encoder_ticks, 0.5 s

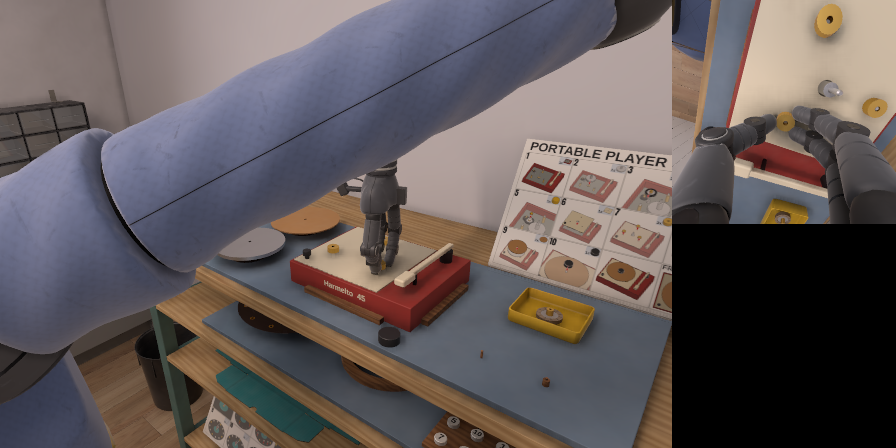R joints 121 37 -117 114 -73 19 147, 696 -184 88, -1 1 -100, 96 29 0, 18, tips 0 -21 177, 15 20 178, -15 18 177. Torso joints 569. Base. Camera 29 -657 506, 69 61 -39, 65 -76 -3
3424,2468,713,3349,1220,2266,3726,18,0,-21,177,15,20,178,-15,18,177,569,0,0,2048

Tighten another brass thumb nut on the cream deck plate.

3457,2454,665,3351,1258,2280,3114,24,0,-24,177,15,23,178,-15,22,177,569,0,0,2048
